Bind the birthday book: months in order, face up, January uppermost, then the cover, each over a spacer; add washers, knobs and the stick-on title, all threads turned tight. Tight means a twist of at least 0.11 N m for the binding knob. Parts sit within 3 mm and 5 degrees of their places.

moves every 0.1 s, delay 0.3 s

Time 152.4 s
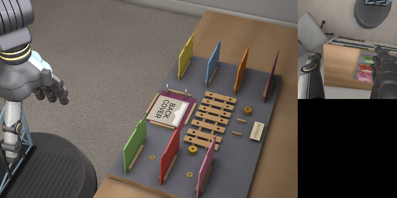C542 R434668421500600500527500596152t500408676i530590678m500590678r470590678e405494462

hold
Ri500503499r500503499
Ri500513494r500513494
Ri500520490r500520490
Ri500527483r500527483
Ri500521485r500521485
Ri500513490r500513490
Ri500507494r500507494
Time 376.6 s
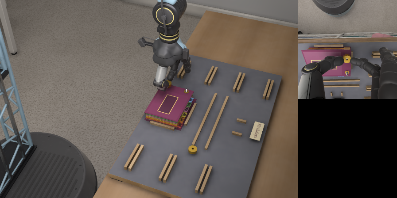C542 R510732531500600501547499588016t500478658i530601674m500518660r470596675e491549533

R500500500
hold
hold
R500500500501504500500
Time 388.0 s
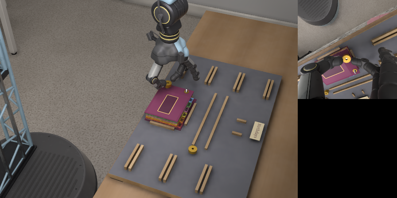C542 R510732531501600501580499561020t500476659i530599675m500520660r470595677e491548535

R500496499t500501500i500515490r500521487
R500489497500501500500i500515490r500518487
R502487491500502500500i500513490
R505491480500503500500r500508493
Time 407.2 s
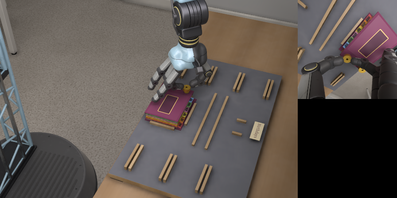C542 R524732524501600501402501483018t500478658i530612667m500519660r470610668e491562572

R499500500500505500500t500499500m500502500
R499499499500484500500t500499500i500499501m500502500
R500500499500468500500t500498500m500503500
R500500499499459499500t500498499m500502500e504487474
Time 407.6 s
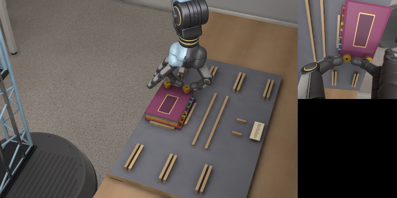C542 R524732525501600501405501532019t500477658i530613667m500520660r470610668e490565577

R500500499499456499500i500504497r500504497
R501499498500454500500t500500499i500508494r500509494
R500499500500453500500t500501500i500508493r500510493
R501499500500453500500i500507494r500509494
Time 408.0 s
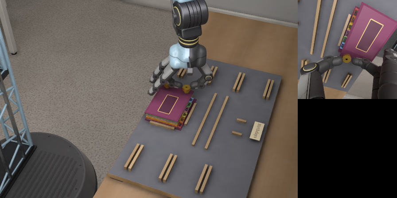C542 R524732524501600501400501504023t500475658i530612668m500522660r470610668e491562572

R500500499500453500500r500506495
R500500499500451499500i500508493r500504497
R500500499500449499500i500505496
R500500499499448500500i500505496r500501499
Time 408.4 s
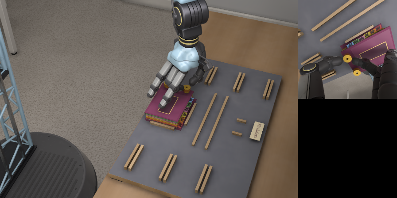C542 R524732525501600501418501443024t500475658i530617663m500523660r470619662e492558562

R501500500499446500500
R501499501500445500500
R501499499500444500500i500502498
R500500499500444500500
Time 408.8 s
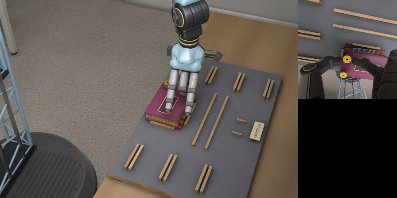C542 R524732524501600500483501401024t500475658i530623659m500523660r470624657e493554552

R500500500500444499500
R500500501500444500500
R500500500500444500500
R499500501500444500500
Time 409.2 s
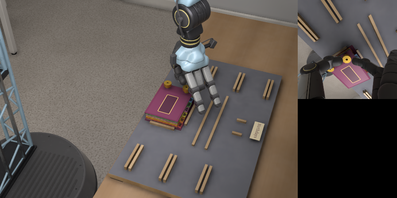C542 R525732524501600500559500419024t500475658i530623659m500523660r470624657e492552542

R499500501500444500500
R499500499499445499500
R500500500500445499500e498499487
R500499500500444500500
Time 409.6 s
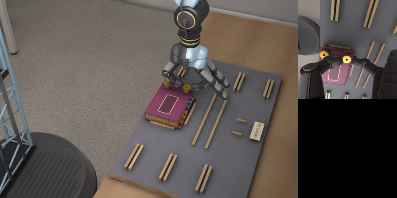C542 R525732524501600501597499476024t500475658i530623659m500523660r470624657e492551533

R500499500499443500500
R500500500499444500500
R499500500500444500500
R499500500500444500500
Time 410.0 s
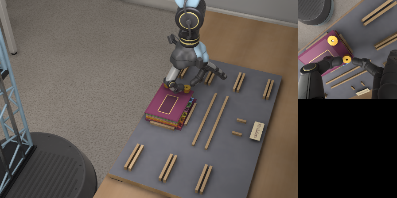C542 R525732525501600501580499560024t500475658i530623659m500523660r470624657e491551527

R499500499499444500500
R499500500499445500500
R500500500500450500500
R499500499500457500500t500501500i500502498m500498500
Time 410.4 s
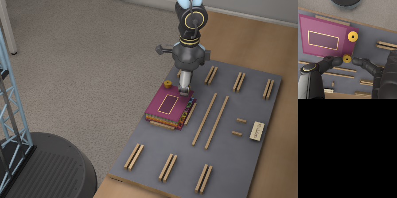C542 R525731525501600501522499598024t500475658i530623659m500523660r470624657e490551520

R500500499500473500500t500504500m500495500
R499500500500489500500t500505500m500495500
R500500501m500494500
Rt500499500m500499499
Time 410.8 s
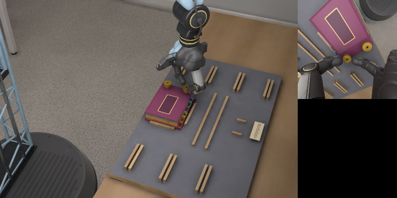C542 R525731525501600500444500583023t500476658i530623659m500522660r470624657e488552513

Rt500501499i500500499m500496498r500496503
Ri500498501r500493506
Rt500502499i500498502r500493506
R500500500500506500500i500499500r500493505
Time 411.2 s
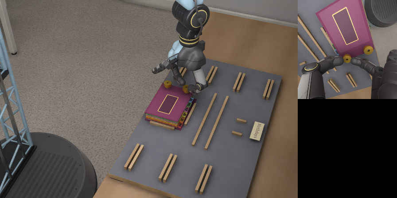C542 R525731525501600500436500577018t500478659i530622660m500519661r470624657e488552512

R500500500500520500500r500494505
R500500500500536500500i500501499r500495504
R501500500501548500500
R501500500501555500500r500499500
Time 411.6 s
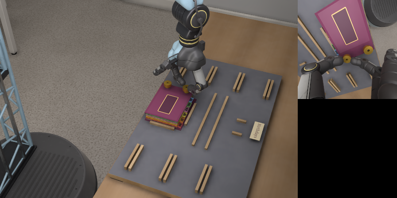C542 R524731525501600501438500578018t500477658i530616664m500519661r470616664e488552512

R501500500501557500500
R501500500500557500500r500499500
R501500500500557500500
R501500500500557500500
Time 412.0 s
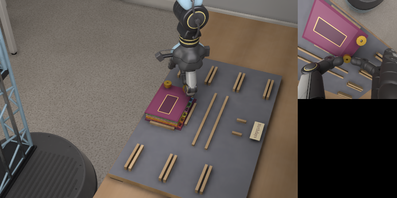C542 R525731525501600501484499599018t500478658i530613667m500519661r470612667e489552518

R501500500501557500500
R501500500501557500500
R500500499501557500500
R500500499500557501500
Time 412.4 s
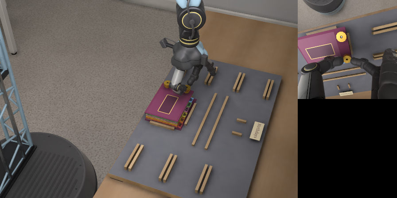C542 R525732525501600501569499573018t500477658i530613667m500518661r470611667e491551526

R500500500500556501500
R500500500500556500500
R499500500501557500500
R499500500501557500500e502503522
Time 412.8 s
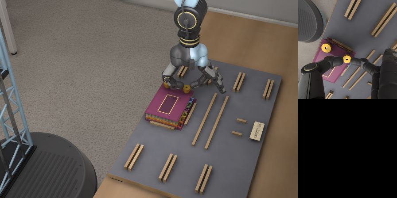C542 R525732524501600501600499500018t500477658i530613667m500518661r470611667e491551532

R499501500501557500500
R499500500500557500500
R499500500500557501500
R499501500501556501500
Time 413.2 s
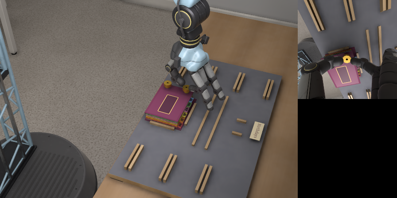C542 R525732524501600501569500428018t500477658i530613667m500518661r470611667e492552539

R499500501501555500500
R499500501500554500500
R499501501500552501500
R499501501500550501500
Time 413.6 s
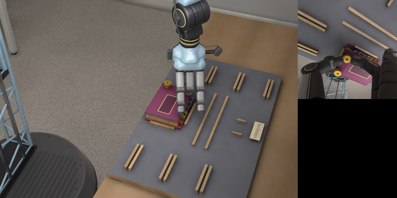C542 R525732524501600501496501400018t500477658i530613667m500519661r470611667e493554550

R499500501500548500500
R500500501500546500500e498509523
R500500501500545500500t500502499
R500500501501545501500e497513527
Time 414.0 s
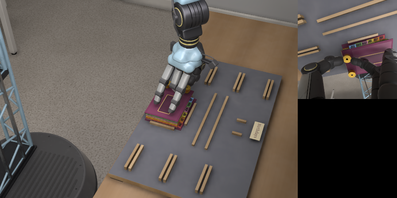C542 R524732524501600501429501430017t500478658i530613667m500519661r470611667e492557561

R500500501501544501500
R500500501500542500500t500501500i500501499m500499500
R499500500500540500500t500499500i500501500m500501500e498507513
R499500500500528500500
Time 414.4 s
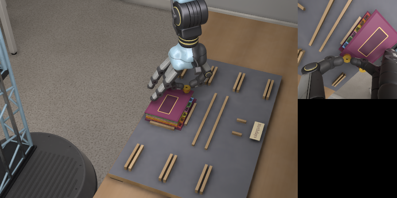C542 R524732524501600501401501487016t500478658i530613667m500518660r470611667e491561570

Rt500499500
R500500499500490500500t500499500i500500501m500502500
R500500499500472500500t500498500i500501500m500503500
R500500499500460500500t500497500i500499501e504487474
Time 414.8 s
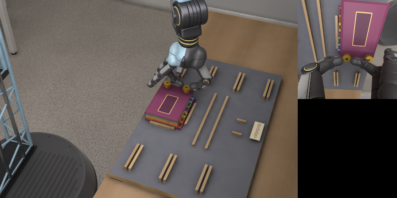C542 R524732525501600501408501539018t500477658i530612667m500518660r470611667e490564576

R500500499499455500500t500499500i500505496m500503500r500507495
R500499498499454499500i500508493r500510493
R500500499500453499500i500506495r500510493
R500499500500453500500i500505496r500507494
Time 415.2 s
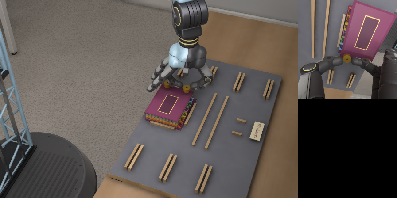C542 R524732525501600501400501510022t500475658i530613667m500521660r470611667e491562572

R500500499500452500500i500505496r500504497
R500500500500451500500i500505496
R501500499500449499500i500505495
R501500499499447499500r500501499
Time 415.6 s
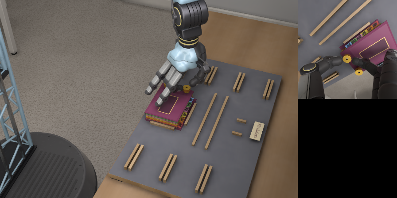C542 R524732524501600501411501454025t500475658i530617664m500523661r470621660e492558562

R500500499499446500500i500504496
R500499500500445500500i500503497
R501499501500444500500i500503497
R501499499500443500500
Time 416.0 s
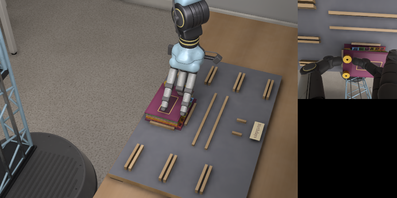C542 R525732524501600500472501404025t500475658i530620661m500523661r470624657e493554551

R500500500500443500500i500503497
R500500500500443500500i500503497
R499500500500443499500i500503497
R499500500500443499500i500503497
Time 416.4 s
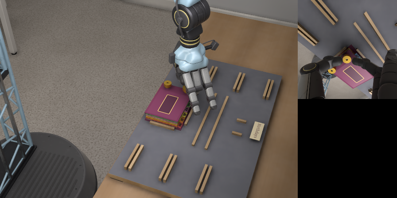C542 R525732524501600500549500413025t500475658i530619662m500523661r470625657e492552541

R500500501500444500500
R501500501499444500500i500505496
R500500500499443500500
R499500500499443500500i500506495
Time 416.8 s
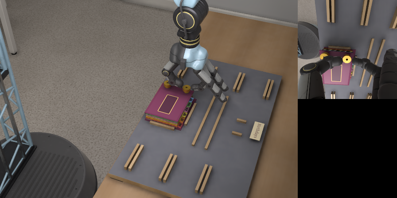C542 R525732524501600501597499476025t500475658i530616664m500523661r470625657e492551532

R499500499500444500500i500505496
R499500500500444500500i500505496
R499500500500443500500
R499500500499443500500
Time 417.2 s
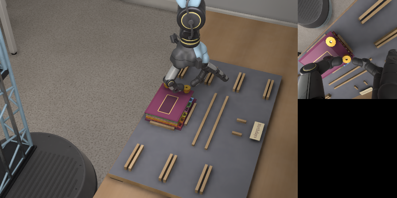C542 R525732525501600500585499553025t500475658i530620661m500523661r470625657e491551526

R499500500499443500500i500502498
R499500500500443500500e496502482
R499500499500447500500
R500500499500454500500
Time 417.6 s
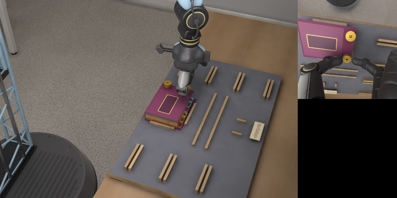C542 R525732525501600500520499598025t500475658i530623659m500523661r470625657e490552519

R500500500500467500500t500504500i500502498m500496500
Rt500505500m500494500
Rt500505500
Rt500504500m500494500
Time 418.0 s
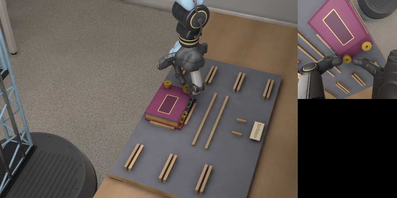C542 R524732525501600501454500589025t500475658i530623659m500523661r470625657e488553512

Rt500500499i500502498m500497498r500499501
R500500500500500500500i500499501m500496497r500494505
Ri500497502r500493506
R500500499500502500500i500497502m500497498r500493506
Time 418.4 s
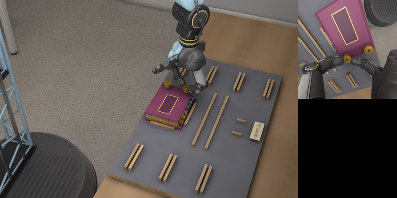C542 R525732525501600501437500577017t500478659i530622659m500519661r470625657e488553509

R500500500500516500500t500501499i500497502r500493506
R500499500500532500500i500494504
R501499500500546500500i500493505r500498501
R501500500500553500500t500502499m500497499r500502499
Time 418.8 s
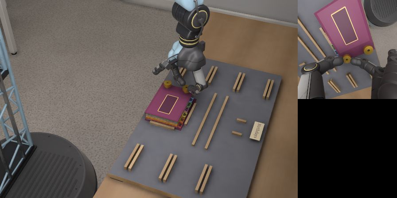C542 R524732525501600501437500578017t500478658i530619662m500518660r470619662e488553510

R501500500501556500500
R501500500501557500500
R501500500500557500500i500499501
R501500500500557500500
